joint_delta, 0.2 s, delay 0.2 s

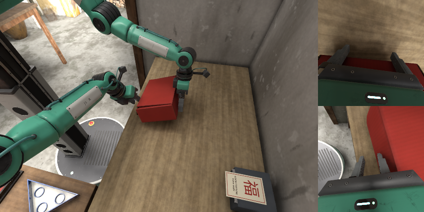R joints 29 28 -84 98 10 -52 1, 437 -16 61, 41 32 -86, 91 -15 38, 34. L joints 36 -9 -23 42 23 -74 11, 651 -11 62, -1 -28 -96, -12 -95 28, 110. Torso joints 903. Base. Camera 597 -500 633, -7 62 -78, 100 7 -3

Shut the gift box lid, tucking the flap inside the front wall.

R505497508487480506502506 L487504496508511488468501 B500500500
